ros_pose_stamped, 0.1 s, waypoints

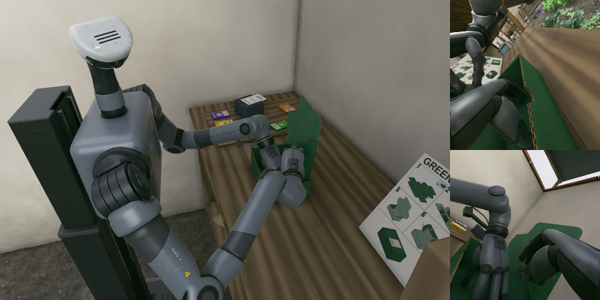R 554 72 960, 30 69 -66, 26 61 75, 11, tips 17 33 124, 25 60 125, 6 61 125, -14 62 122. L 521 122 840, 21 0 -98, -19 98 -4, 78, tips 16 1 124, 28 -94 125, 6 -94 124, -17 -94 121. Base. Camera 249 -738 1613, 9 82 -57, 99 -15 -6
right_pose: {position: {x: 0.5540, y: 0.0718, z: 0.9605}, orientation: {x: 0.182, y: 0.892, z: 0.405, w: 0.085}}
right_gripper: {position: 0.0113}
right_thumb: {thumb_x: 0.0172, thumb_y: 0.0328, thumb_z: 0.1240}
right_index: {index_x: 0.0247, index_y: 0.0602, index_z: 0.1245}
right_middle: {middle_x: 0.0056, middle_y: 0.0608, middle_z: 0.1246}
right_ring: {ring_x: -0.0139, ring_y: 0.0623, ring_z: 0.1216}
left_pose: {position: {x: 0.5212, y: 0.1219, z: 0.8403}, orientation: {x: -0.096, y: 0.990, z: -0.012, w: 0.103}}
left_gripper: {position: 0.0780}
left_thumb: {thumb_x: 0.0163, thumb_y: 0.0009, thumb_z: 0.1236}
left_index: {index_x: 0.0278, index_y: -0.0935, index_z: 0.1249}
left_middle: {middle_x: 0.0056, middle_y: -0.0937, middle_z: 0.1244}
left_ring: {ring_x: -0.0168, ring_y: -0.0944, ring_z: 0.1211}
base: {forward: 0.0000, left: 0.0000, turn_left: 0.000}

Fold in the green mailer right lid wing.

right_pose: {position: {x: 0.5443, y: 0.0453, z: 0.9613}, orientation: {x: 0.198, y: 0.889, z: 0.403, w: 0.089}}
right_gripper: {position: 0.0109}
right_thumb: {thumb_x: 0.0173, thumb_y: 0.0329, thumb_z: 0.1240}
right_index: {index_x: 0.0246, index_y: 0.0605, index_z: 0.1242}
right_middle: {middle_x: 0.0056, middle_y: 0.0611, middle_z: 0.1249}
right_ring: {ring_x: -0.0137, ring_y: 0.0630, ring_z: 0.1217}
left_pose: {position: {x: 0.5204, y: 0.1217, z: 0.8336}, orientation: {x: -0.104, y: 0.989, z: -0.021, w: 0.099}}
left_gripper: {position: 0.0752}
left_thumb: {thumb_x: 0.0218, thumb_y: -0.0030, thumb_z: 0.1236}
left_index: {index_x: 0.0275, index_y: -0.0938, index_z: 0.1249}
left_middle: {middle_x: 0.0056, middle_y: -0.0945, middle_z: 0.1243}
left_ring: {ring_x: -0.0168, ring_y: -0.0947, ring_z: 0.1211}
base: {forward: 0.0000, left: 0.0000, turn_left: -0.001}
